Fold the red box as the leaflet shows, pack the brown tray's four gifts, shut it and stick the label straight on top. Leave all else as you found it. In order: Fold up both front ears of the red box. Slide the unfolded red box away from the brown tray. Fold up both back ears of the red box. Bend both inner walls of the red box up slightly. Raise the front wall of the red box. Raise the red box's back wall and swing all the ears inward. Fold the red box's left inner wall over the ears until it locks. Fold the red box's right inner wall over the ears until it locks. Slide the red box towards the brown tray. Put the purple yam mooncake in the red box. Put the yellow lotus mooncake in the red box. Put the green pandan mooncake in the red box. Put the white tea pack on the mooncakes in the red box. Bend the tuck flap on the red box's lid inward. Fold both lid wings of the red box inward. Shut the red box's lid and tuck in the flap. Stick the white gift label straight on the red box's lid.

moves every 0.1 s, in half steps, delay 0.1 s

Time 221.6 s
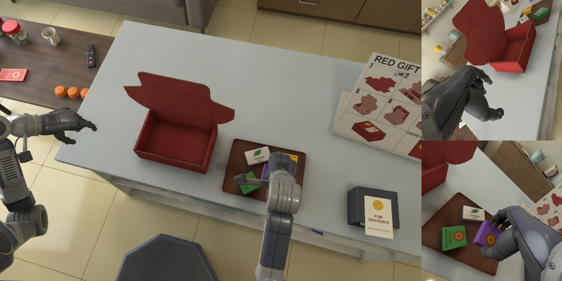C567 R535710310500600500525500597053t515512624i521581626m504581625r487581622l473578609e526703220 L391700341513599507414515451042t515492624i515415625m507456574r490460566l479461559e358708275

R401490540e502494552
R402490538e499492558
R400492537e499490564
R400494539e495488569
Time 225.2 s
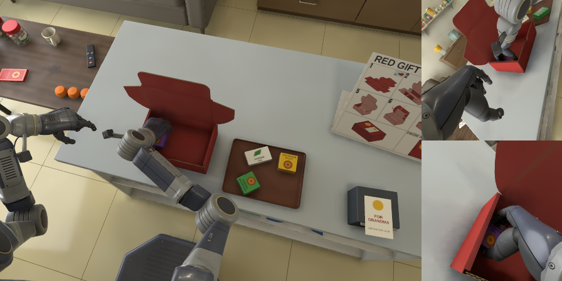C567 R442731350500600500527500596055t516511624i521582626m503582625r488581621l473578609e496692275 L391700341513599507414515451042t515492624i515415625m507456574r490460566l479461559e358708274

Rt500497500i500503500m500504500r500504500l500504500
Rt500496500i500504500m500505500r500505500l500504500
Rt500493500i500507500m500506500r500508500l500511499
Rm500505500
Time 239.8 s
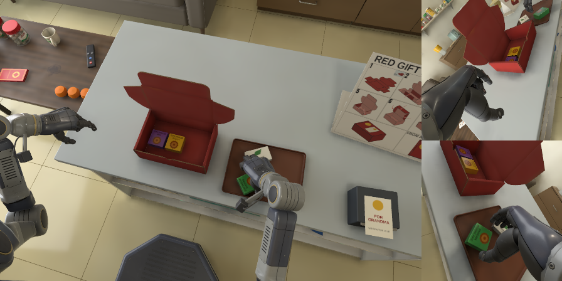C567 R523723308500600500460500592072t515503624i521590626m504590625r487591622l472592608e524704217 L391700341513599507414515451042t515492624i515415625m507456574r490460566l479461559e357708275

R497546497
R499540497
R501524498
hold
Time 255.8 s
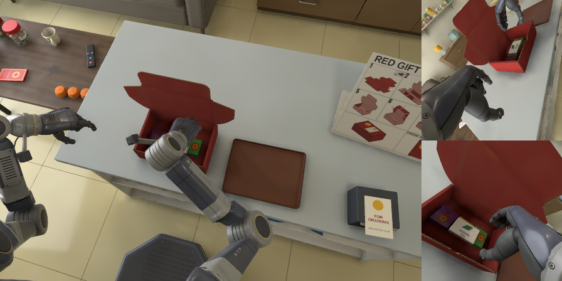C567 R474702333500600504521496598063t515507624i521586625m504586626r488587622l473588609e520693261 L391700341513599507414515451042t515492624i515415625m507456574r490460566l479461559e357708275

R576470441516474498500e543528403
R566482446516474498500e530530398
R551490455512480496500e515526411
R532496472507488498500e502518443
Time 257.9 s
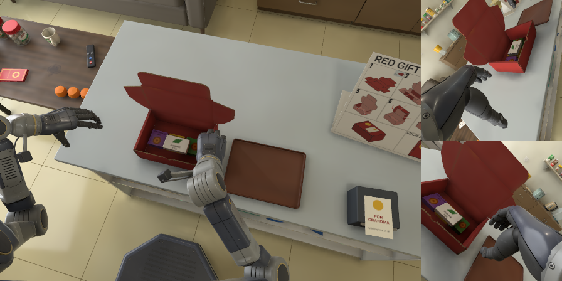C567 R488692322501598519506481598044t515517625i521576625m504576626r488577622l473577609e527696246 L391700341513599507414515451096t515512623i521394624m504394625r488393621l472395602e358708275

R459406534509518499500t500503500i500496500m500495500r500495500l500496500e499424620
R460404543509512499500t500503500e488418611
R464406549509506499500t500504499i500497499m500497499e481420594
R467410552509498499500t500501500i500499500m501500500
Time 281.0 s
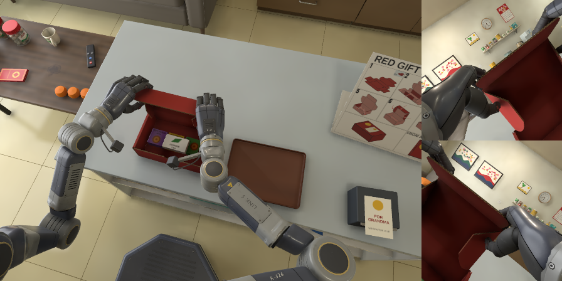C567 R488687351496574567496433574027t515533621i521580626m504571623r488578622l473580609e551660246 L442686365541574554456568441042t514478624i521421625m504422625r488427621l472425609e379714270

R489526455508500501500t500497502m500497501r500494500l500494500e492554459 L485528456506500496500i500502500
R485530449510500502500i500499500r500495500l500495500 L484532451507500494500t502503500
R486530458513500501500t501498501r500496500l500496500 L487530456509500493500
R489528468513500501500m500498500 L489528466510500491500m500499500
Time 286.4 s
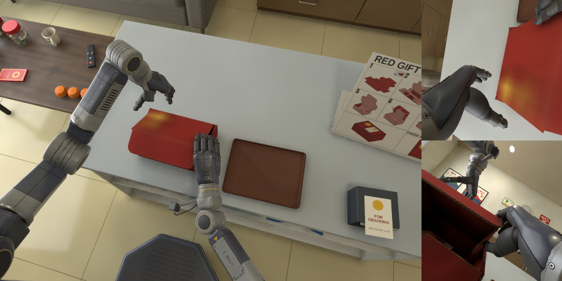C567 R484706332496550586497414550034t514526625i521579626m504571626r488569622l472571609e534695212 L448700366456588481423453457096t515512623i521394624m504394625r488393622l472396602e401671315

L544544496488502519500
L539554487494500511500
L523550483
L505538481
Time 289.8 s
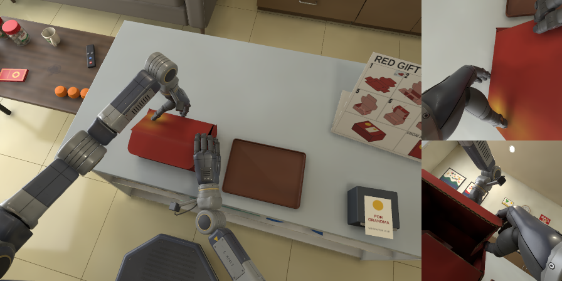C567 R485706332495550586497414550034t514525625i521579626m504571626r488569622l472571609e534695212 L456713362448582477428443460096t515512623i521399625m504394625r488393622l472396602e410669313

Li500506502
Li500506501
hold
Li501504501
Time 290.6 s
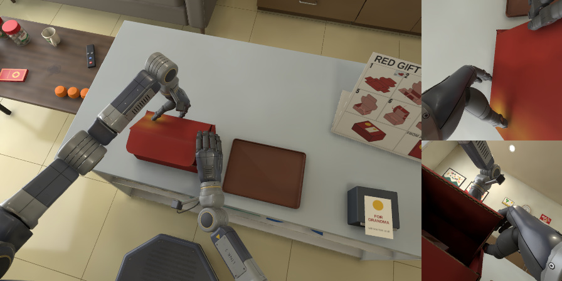C567 R487706334494552585496414552051t514515625i521584626m504579626r488580622l473582610e536694213 L457713362448582477428443461096t515512623i521407627m504394625r488393622l472396602e410669313

R532474489485490499500t501489500i500503500r500508500 Li501497499
R537462469477488498500t500496500i500501500
R523448457474488496500t500500499 Li500495500
R501442453472488494500t500502500e582344521 Li500492499
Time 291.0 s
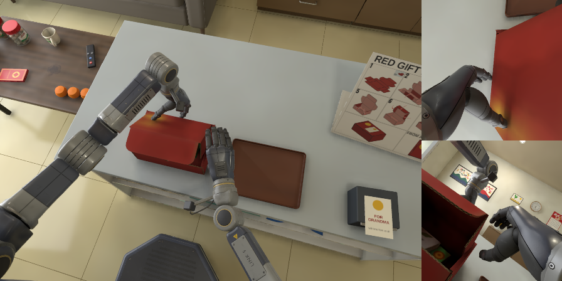C567 R494698329488564576490423563065t515506624i521587626m504587626r488587622l472589609e547677210 L457713362447582477428443461096t515512623i522402626m504394625r488393622l472396602e410669313

R473438458471490493500e566332551 Li500493498
R446436462468492494500e542338576 Li500496499
R422450479465500495500e515362623 Lt501499500i500497499
R409472502467510496500e483394673 Le501496503
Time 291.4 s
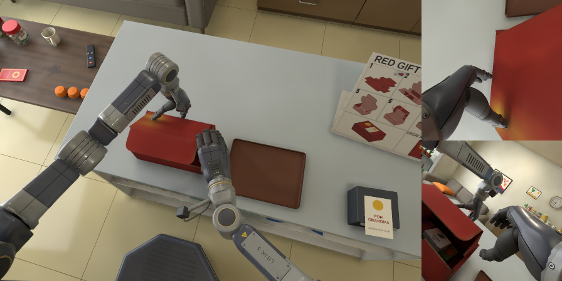C567 R486687321487578561484438577064t515507625i521587626m504587626r488587622l472589609e557650219 L457713362447582477428443461096t515513623i521397625m504394625r488393622l472396602e410669313

R400490520476514495500e453444690
R397502529486512497500e430490677
R410510528493508497500e428516637 Lt501499500
R429516522e441526593 Lt501498500
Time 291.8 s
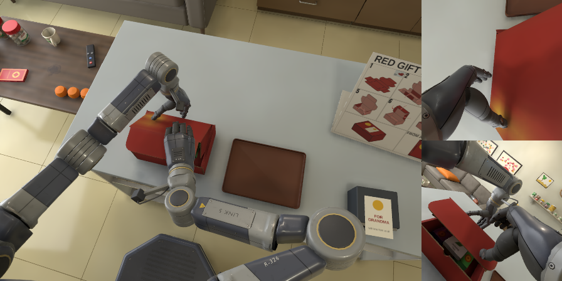C567 R464687326494588548490452587064t515507625i521587626m504587626r488587622l472589609e545637263 L456713362447582477428443461096t515512622i522395625m504394625r488393622l472396602e410669313

R456514513e464524550 Lt501497501
R481506504e487510518 Lt501495502
hold
Lt501496501
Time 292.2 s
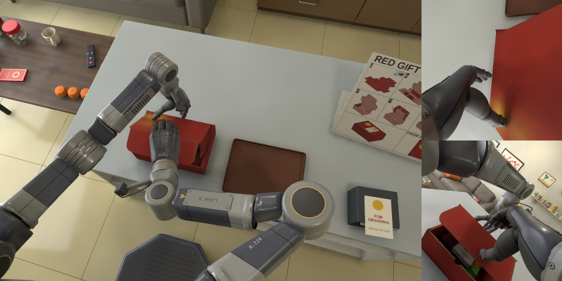C567 R458688328495588548490452587064t515507625i521587626m504587626r488587622l472589609e540640269 L456713362447582477428443461096t515509623i522395625m504394625r488393622l472396602e410669313

L499500497t502499500
hold
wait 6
Rt500500499
hold
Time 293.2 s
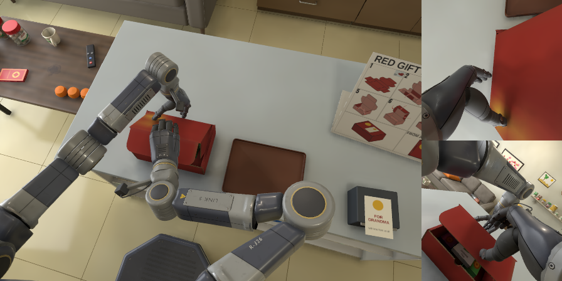C567 R458688328495588548490452587064t515507625i521587626m504587626r488587622l472589609e540640269 L457713362447582477428443461096t515510623i522395625m504394625r488393622l472396602e410669313

hold
hold
Rt500500501
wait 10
Rt500499500 Lt502499500
Rt500499499
R496506499 L496500494500498500500
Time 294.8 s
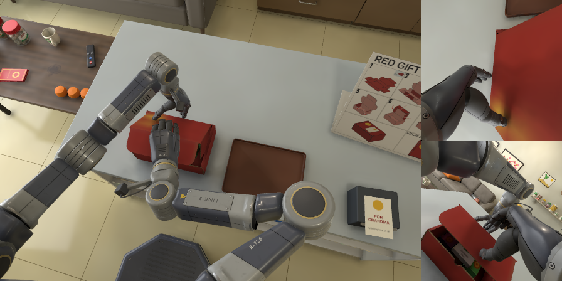C567 R458688328495588548490452587064t515507625i521587626m504587626r488587622l472589609e540640269 L457713362447582477428443461096t515510623i522395625m504394625r488393622l472396602e410669313

R488520498500494500500 L489500489500492500500t502498500
R487532501500492500500 L483500487500490500500
R494536511500494500500
R501534520t500502501e498518499 Lt503500501
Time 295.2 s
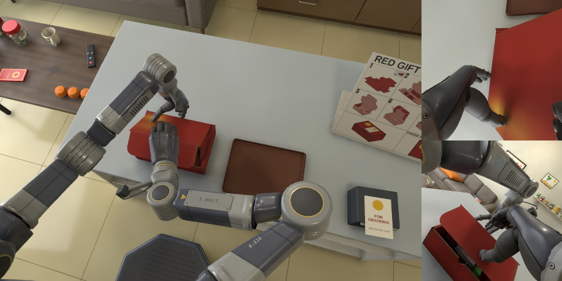C567 R457692328493588548487452587066t515506624i521587626m504587626r488587622l472589609e540643270 L455713361448582475429443458096t515507623i521395624m504394625r488393622l472396602e408671313

R506530528e500512500
R508524531e497510501 L497500497
R509516533e500506500 L497500497503500499500
R508512531t500505501e500506500 Lt501500500
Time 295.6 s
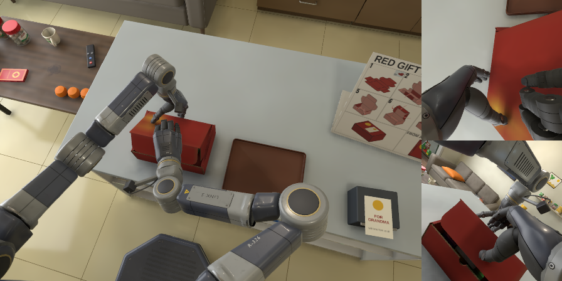C567 R458699335492588547486452587067t515504624i521587626m504587626r488587622l472589609e540646270 L455713360449582475430443458096t517507624i521394624m504394625r488393622l472396602e407672313

R505516521t500506500e497512501 L495502496501500496500t500501499
R502520511t499507500e497516501 L493506495503500493500
R497524501t499507500e498524499 L493510495506500489500
R495524496e498524499 L491512495506500489500t501499500
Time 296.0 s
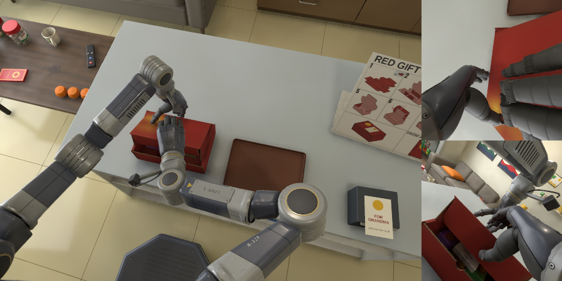C567 R459702338492588547486453587066t516505624i521587626m504587626r488587622l472589609e539648270 L454713360451584476428446456096t517508623i521394624m504394625r488393622l472396602e405674312

R497524492t499506500e499524497 L491512495506500489500t500498500
R499522487e500522496 L493512495505502491500
R504512478t499506500e507516488 L493512495503502493500t498498501
R511502470t499506500e513504482 L493510495502500494500t498498501
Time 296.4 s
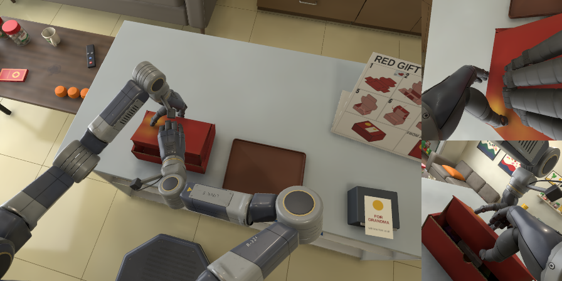C567 R459708336492588547486452587064t516507624i521587626m504587626r488587622l472589609e540653269 L454715360458589481424454454096t518509623i520394624m504394625r488393622l472396602e400681310

R518498464500502500500e519496477 L493508495501500496500t498497501
R519496460498500499500t497504500 L493508495501502496500t498497500
R516496459496500499500 L495508496503502497500
R507502460492500499500t500497500 L493510495504500495500
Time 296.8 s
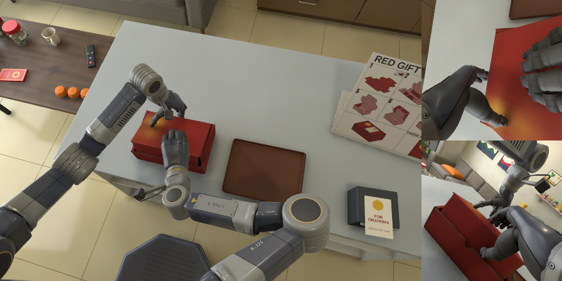C567 R462708329493588547486453587060t515511624i521587626m504587626r488587622l472589609e543652265 L454716360460590482423456454096t517510623i521394624m504394625r488393622l472396602e399682310

R498516465490500498500t501495500 L491512495505500491500t498497501i502501501
R495528474490500498500 L491514495507502488500
R492536482488500498500e492508510 L491514495508502486500
R494538487488500498500e489506513 L491514495508502486500t498497500
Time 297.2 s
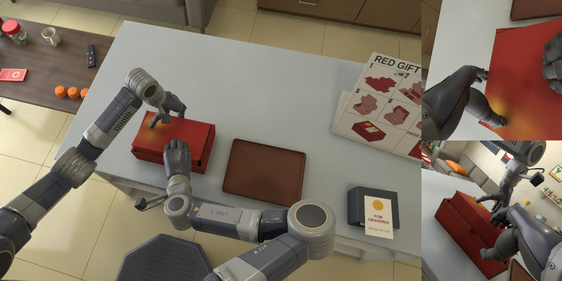C567 R463711322493591541486458590064t515508624i521587626m504587626r488587622l472589609e544653262 L453717360465592485421462452096t516510623i521394624m504394625r488393622l472396602e397686308

R495536492490500498500e492508510 L491514495508502486500i501502501
R498530495492500499500e493506508 L491512495507500488500
R499514497m500498499e496500505 L495506496505500493500
Rm500498499e500500500 Li500504502
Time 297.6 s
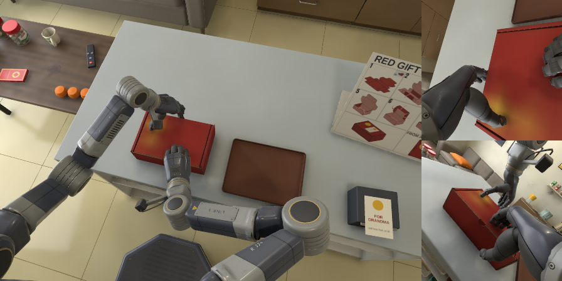C567 R462719320494594534485465593065t515507624i521587626m504588625r488587622l472589609e542655265 L453720359475596491418474450096t514507623i522392623m504394625r488393622l472396602e392693303

hold
Lt500499501i500504502
Rm500497500 L497502497
Lt501499501
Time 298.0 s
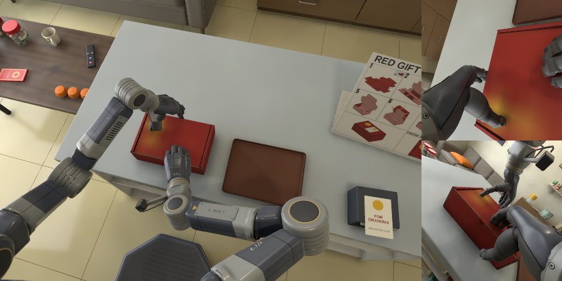C567 R462720320494594534485466593065t515507624i521587626m504588625r488587622l472589609e542655264 L453720359475596491418474450096t514508623i521393624m504394625r488393622l472396602e392693303

hold
Rm500497501
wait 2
Re505528482 Lt500498500
Re511558461
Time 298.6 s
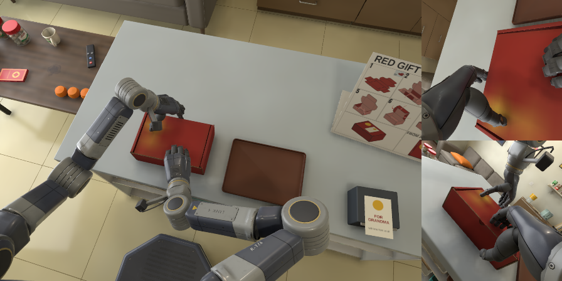C567 R462719320494594534485465593064t515507624i521587626m504587625r488587622l472589609e543657263 L453720359475596491418474450096t515509623i521395624m504394625r488393622l472396602e392693303

Re508572450 Lt500499500
Re501576447 Li501501501
Re495576447
Re486574446 Lt501499500
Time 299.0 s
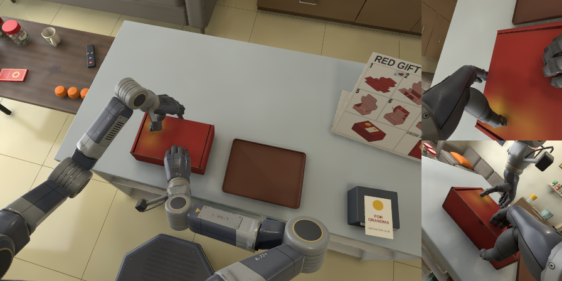C567 R462719320494594534485465593064t515507624i521587626m504587625r488587622l472589609e544669255 L453720359475596491418474450096t515509623i521395625m504394625r488393622l472396602e392693303

Re480574445
Rm500497500e474572445
Re467570447 Li501500500
Re460566448
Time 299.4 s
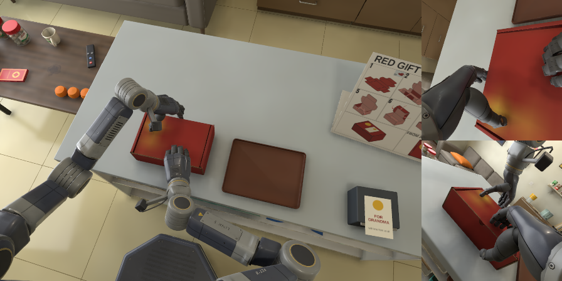C567 R462719320494594534485465593064t515507624i521587626m504587625r488587622l472589609e540685243 L452720359475596491418474450096t516509623i521395624m504394625r488393622l472396602e392693303

Re455562449
Re450558451 Li500499500
R500488494e461540468 L497486501t500499500
R501464487e485514494 L497464507
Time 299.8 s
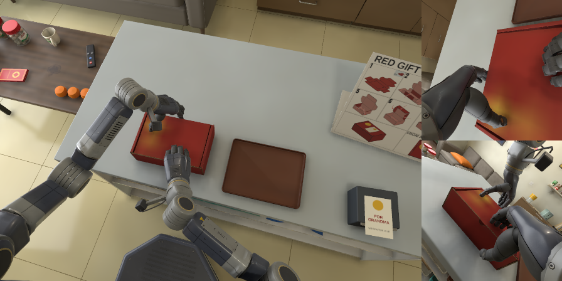C567 R462719320494594534485466593064t515507624i521587626m504586625r488587622l472589609e529700230 L452720359475596491418474450096t516509623i521393624m504394625r488393622l472396602e392692304

R512438485499498497500m500501500 L486440508501500496500t500501501
R527422487499496497500 L471424504503500493500t499504501
R549426489496494499500m500502500 L447428493505498487500
R572442491494488498500 L426444480507496481500
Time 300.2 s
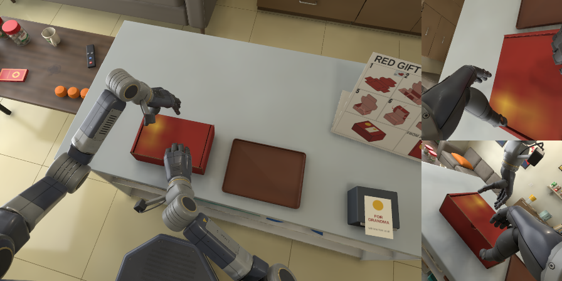C567 R465708317495594533484466593063t515507624i521587626m504585625r488587622l472589609e532697233 L449709361478597491417476450096t515511623i521394624m504394625r488393622l472396602e391690306

R587458490493484497500 L413462471507496477500
R593470491490484498500 L408470467507496475500
R595480493488484498500 L407476463509494476500
R596486494490482498500 L409484457510494478500
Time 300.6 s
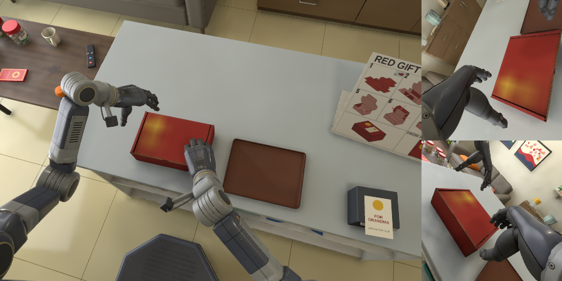C567 R486697315493596526472473592064t515507624i521587626m504586625r488587622l472589609e548678221 L430698355497600498416496446096t515512623i521394624m504394625r488393622l472396602e378700296

R586490494492484499500 L413490448512494479500
R568494496494488500500e515458472 L417492443514494480500
R540498496496492499500e508476486 L428494447513494483500
R516500498 L444498455509494488500
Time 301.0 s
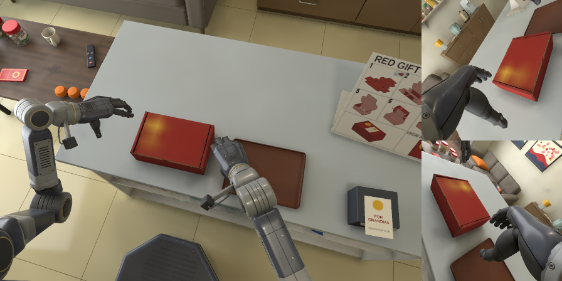C567 R503696314492598520462478590064t515507624i521587626m504586625r488587622l472589609e552669213 L413696344512599509420515442096t515512623i521394624m504394625r488393622l472396602e373710280

R501500498498500499500 L466500470505496493500
L485500488
R498500499
hold
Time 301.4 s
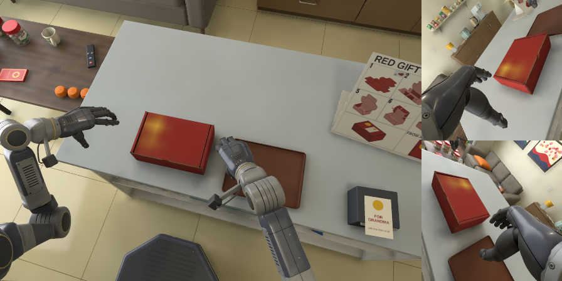C567 R504696314492598519462479590064t515507624i521587626m504586625r488587622l472589609e552669213 L407696340516598513422521441096t515512623i521394624m504394625r488393622l472396602e373712274

hold
hold
L499500497
R497498497
L501500498
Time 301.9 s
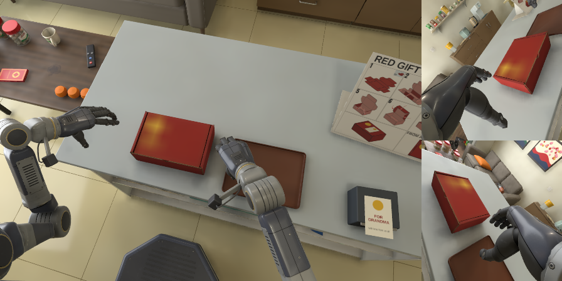C567 R504696314492598519462479590064t515507624i521587626m504586625r488587622l472589609e552669213 L407696340516598512422520441096t515512623i521394624m504394625r488393622l472396602e373712275

R499498497
hold
hold
B499499499
B493493493
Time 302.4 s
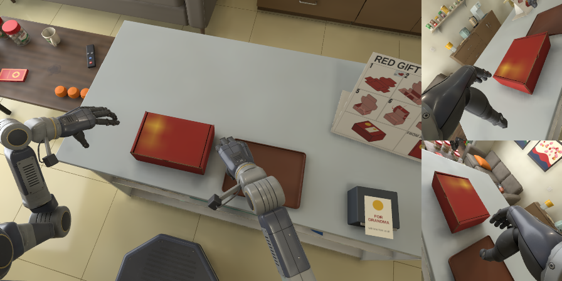C567 R504696314492598519462479590064t515507624i521587626m504586625r488587622l472589609e552669213 L407696340516598512422520441096t515512623i521394624m504394625r488393622l472396602e373712275

B483482483
B472472472
B464465465
L507494488 B461462462
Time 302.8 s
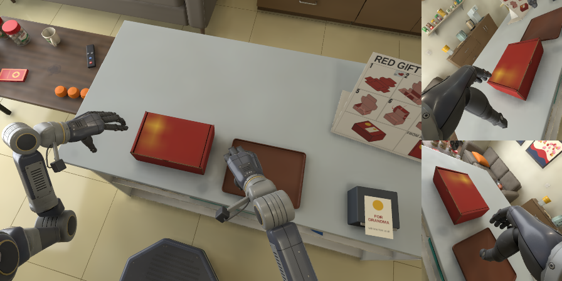C567 R512696303494598519466480592064t515507624i521587626m504586625r488587622l472589609e556669199 L417697333517598511419521445096t515512623i521394624m504394625r488393622l472396602e380712269

B463463463
B469469469
B478478478
B490490489
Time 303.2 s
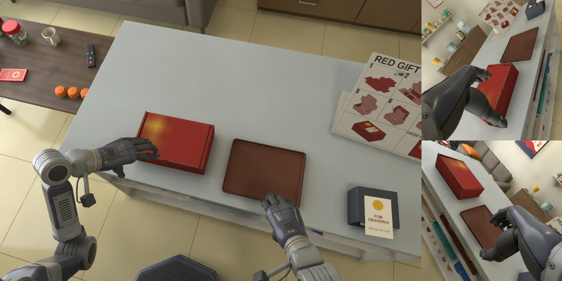C567 R533696271495598520476479595064t515507624i521587626m504586625r488587622l472589609e564669165 L441695312518598510414520454096t515512623i521394624m504394625r488393622l472396602e397712254

hold
hold
hold
hold
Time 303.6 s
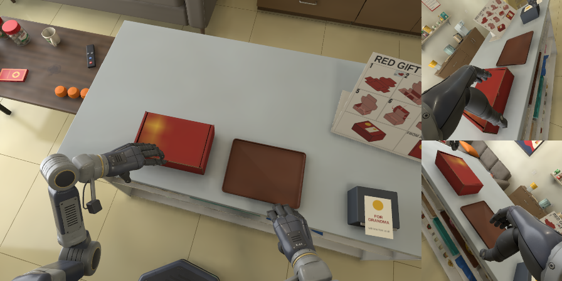C567 R535696268496598520478480595064t515507624i521587626m504586625r488587622l472589609e565669160 L444696310518598509413520455096t515512623i521394624m504394625r488393622l472396602e399712251

hold
hold
hold
hold
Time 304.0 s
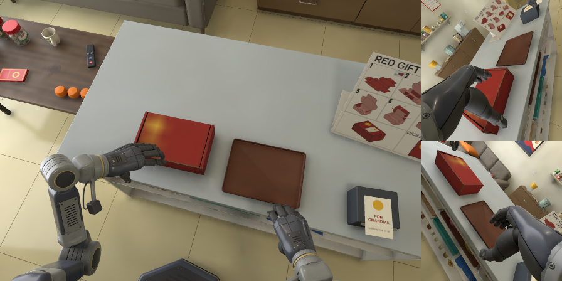C567 R535696267495598520478479595064t515507624i521587626m504586625r488587622l472589609e565669160 L445696309518598510413520455096t515512623i521394624m504394625r488393622l472396602e399712251

hold
R522498493509504499500t500502500i500498500m500497500r500498500l500498500
R548498486519508501500t500511500i500490500m500489500r500490500l500490500
R572500480525510501500t500512500i500489500m500488500r500489500l500489500
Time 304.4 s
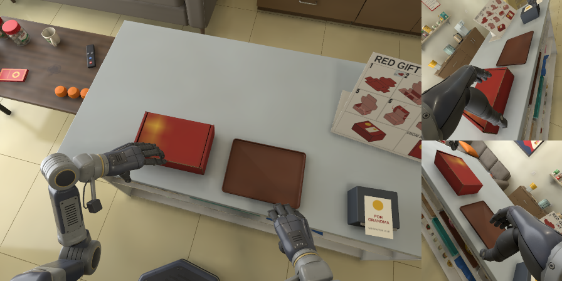C567 R537696267496597522479477595063t515507624i521586626m504586625r488587622l472588609e564670158 L444696310518598509413520455096t515512623i521394624m504394625r488393622l472396602e399712251

R587500480530512501500t500511500i500489500m500488500r500488499l500490500
R598502479532514501500t500510500i500488500m500494500r500488499l500490500e440550449
R602502479532514501500t500508500i500494500m500494500r500495500l500496500e441552465
R603502477530512501500t500503500i500495500m500496500r500496500l500496500e447552486
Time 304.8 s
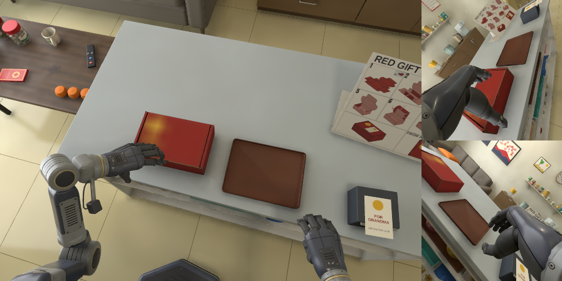C567 R558696264498589546489454588032t515523625i521570626m504571626r488570621l472572610e549683144 L444696309518598509413520455096t515512623i521394624m504394625r488393622l472396602e399712251

R601502476526512499500i500497499m500499499e458546503
R602504475524510498500t500506498i500495499m500498499e471540515
R602506475522510498500t500502500i500499500m500499500l500499500e483534523
R601508476523510500500t500505499i500498500m500498500e492528531
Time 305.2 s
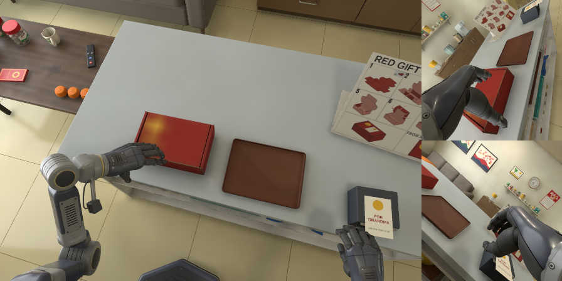C567 R578696260502579561495439579025t515526624i521565625m504568625r488568621l472570610e542691145 L444696309518598509413520455096t515512623i521394624m504394625r488393622l472396602e399712251

R600510478523510500500t500498500i500502500m500500501e499522536
R597514477526512499500t500498500e500522540
R586518477530514499500e496524544
R559530486532514499500
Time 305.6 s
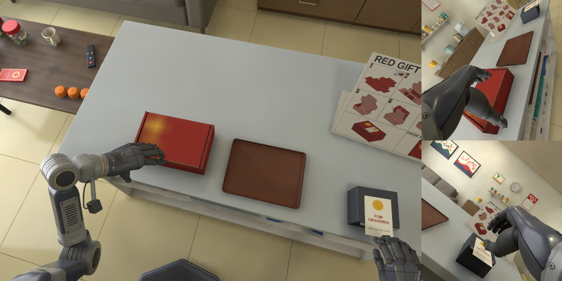C567 R603699255508565576502424565024t515527624i521566625m504567626r488568621l472570610e541697155 L445696309518598509413520455096t515512623i521394624m504394625r488393622l472396602e399712251

R529542496532514499500
R509552505526512499500
R501554509517508500500
R497534507
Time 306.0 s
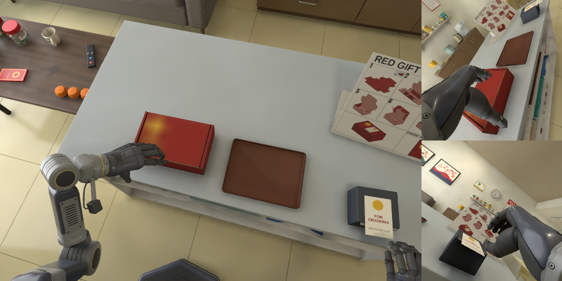C567 R610708255515547587508412546025t515527624i521567625m504567626r488568621l472570610e536704164 L445696309518598509413520455096t515512623i521394624m504394625r488393622l472396602e399712251

R497510501502502501500
hold
hold
hold
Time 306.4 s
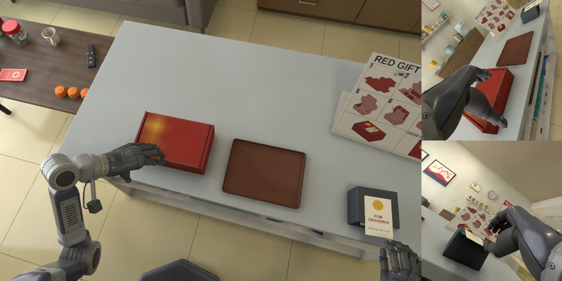C567 R610711255516545588509411544025t515527624i521567625m504567626r488568621l472570610e535705165 L445696309518598509413520455096t515512623i521394624m504394625r488393622l472396602e399712251

hold
R497496501
R499496502
hold
hold
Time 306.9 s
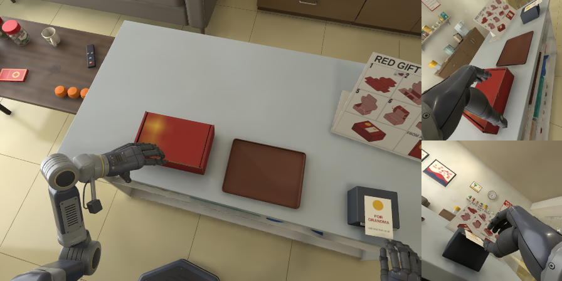C567 R610711256516546588509411545025t515527624i521567625m504567626r488568621l472570610e535705165 L445696309518598509413520455096t515512623i521394624m504394625r488393622l472396602e399712251

hold
R499510513
R503524527
R505528532
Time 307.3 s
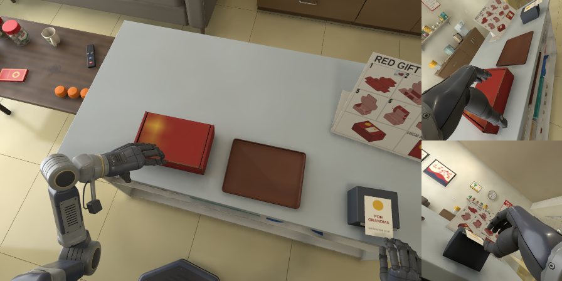C567 R610713258516546588509411545025t515527624i521567625m504567626r488568621l472570610e536705166 L444696309518598509413520455096t515512623i521394624m504394625r488393622l472396602e399712251

R505524532e520492520
R505520532
R504516529
R501508520
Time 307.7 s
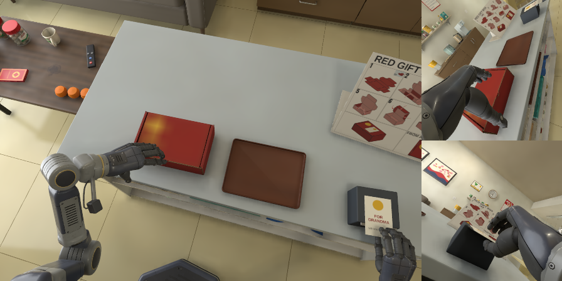C567 R612718265516546588509411545025t515527624i521567625m504567626r488568621l472570610e540703171 L445696309518598509413520455096t515512623i521394624m504394625r488393622l472396602e399712251

hold
hold
hold
hold
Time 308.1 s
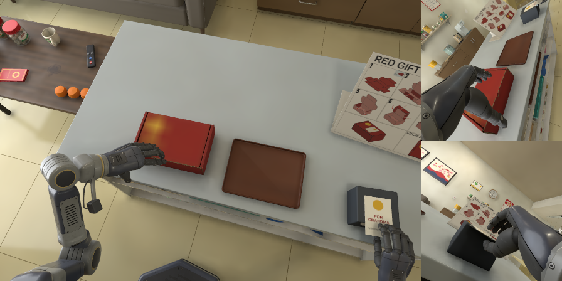C567 R612719267516546588509411545025t515527624i521567625m504567626r488568621l472570610e541703173 L444696309518598509413520455096t515512623i521394624m504394625r488393622l472396602e399712251

hold
Rt500503500i500496500m500494499r500495500l500495500
hold
Rt500503500i500496500m500494499r500495500l500494500
Rt500503500i500496500m500495500r500495500l500494500
Ri500496500r500495500l500494500
